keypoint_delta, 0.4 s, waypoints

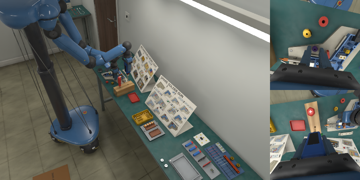R -56 1031 1391, 0 100 0, -55 0 83, 46. L -188 1251 1529, 0 100 0, -49 0 87, 27. Base. Camera 1289, 1 68 73, 100 -1 0

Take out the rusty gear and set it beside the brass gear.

R499499500496499508507499492 L487476519566496509552489503 B500500500
